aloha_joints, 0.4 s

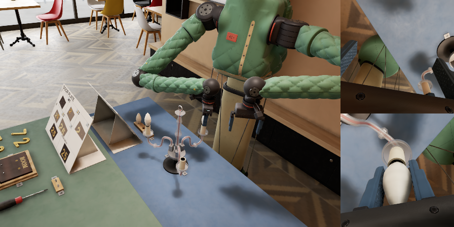R joints 44 29 -74 129 51 -107 148, 467 14 230, 2 -2 -100, -86 -51 -1, 34. L joints 93 61 -107 131 -99 78 101, 567 252 352, 0 0 -100, 49 -87 0, 110. Torso joints 900. Base. Camera 1525 494 1028, -69 -46 -55, -58 81 5
[1.620, 1.064, -1.869, 2.294, -1.734, 1.366, 1.758, 1.00, 0.763, 0.499, -1.299, 2.257, 0.883, -1.875, 2.582, 0.31, 0.900, 0.000, 0.000, 0.000]

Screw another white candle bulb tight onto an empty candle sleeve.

[1.621, 1.065, -1.868, 2.295, -1.734, 1.366, 1.758, 1.00, 0.730, 0.490, -1.267, 2.253, 0.868, -1.897, 2.704, 0.25, 0.900, 0.000, 0.000, 0.000]
